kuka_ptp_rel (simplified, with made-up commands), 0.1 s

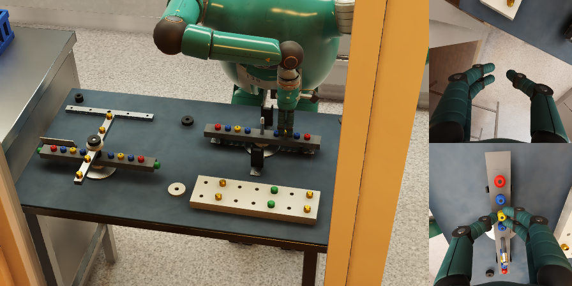R joints 135 31 -86 105 101 -79 103, 390 85 68, 5 1 -100, 100 -2 5, 6, tips 0 -12 145, 12 11 146, -12 10 146. L joints 134 81 -93 93 -72 89 -121, 555 296 151, 4 0 -100, -94 -34 -3, 19, tips 0 19 145, 12 -17 147, -12 -17 146. Torso joints 341. Base. Camera 1830 212 1303, -73 -17 -66, -19 98 -4

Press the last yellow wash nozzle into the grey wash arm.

R: PTP_REL {A1 -0.21, A2 -0.10, A3 -0.15, A4 -0.01, A5 -0.25, A6 0.15, A7 0.05}
R: GRIP(0.0)
R: SET_thumb({thumb_x 0.0, thumb_y 2.0, thumb_z -1.5})
R: SET_index({index_x 0.0, index_y -1.5, index_z -1.0})
R: SET_middle({middle_x 0.0, middle_y -2.0, middle_z -1.0})
L: PTP_REL {A1 -0.01, A2 -0.04, A3 -0.01, A4 -0.05, A5 0.00, A6 0.00, A7 -0.02}
L: GRIP(19.0)
